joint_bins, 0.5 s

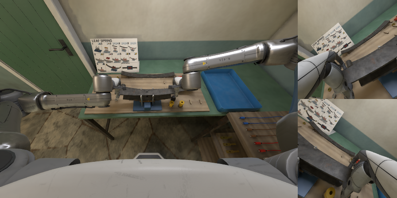R joints 84 60 -97 120 -138 63 -83, 559 -172 163, 3 2 -100, 100 -1 3, 27, tips 15 21 123, 17 80 123, 7 48 68, -11 47 60. L joints 47 60 -72 134 22 -84 90, 551 196 163, 3 2 -100, -100 -5 -3, 28, tips 14 -20 124, 17 -79 123, 7 -48 68, -11 -46 60. Torso joints 798. Base. Head 0 55. Camera 129 0 686, 57 0 -82, 0 -100 0

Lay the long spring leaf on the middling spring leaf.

124 125 126 126 122 127 131 28 128 128 128 128 128 128 128 128 128 128 128 128 124 126 126 124 122 131 128 30 128 128 128 128 128 128 128 128 128 128 128 128 128 128 128 128 128 128
